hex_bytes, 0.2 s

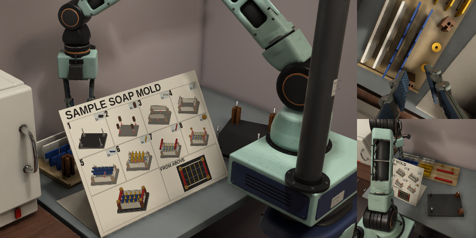R -238 645 1332, 0 100 0, 100 0 4, 32. Base. Camera 796, 1 43 90, 100 -3 0

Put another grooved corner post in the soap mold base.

73A7337F97F67F6C9FC3A800800800
